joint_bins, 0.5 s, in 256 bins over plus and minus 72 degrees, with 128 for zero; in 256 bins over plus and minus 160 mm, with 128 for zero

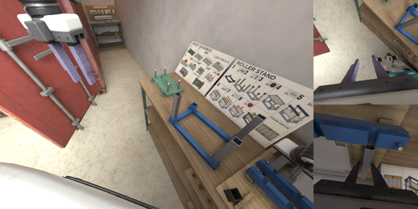R joints 71 78 -97 116 -142 74 -77, 447 -482 28, 37 -43 -82, 76 65 0, 42. L joints 126 65 -93 104 -67 114 -136, 380 340 339, 0 0 -100, 0 -100 0, 50. Torso joints 398. Base. Head 15 45. Camera 148 22 529, 68 19 -71, 27 -96 0

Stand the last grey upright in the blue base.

128 128 128 128 128 128 128 0 128 128 128 128 128 128 128 100 128 128 128 128 128 128
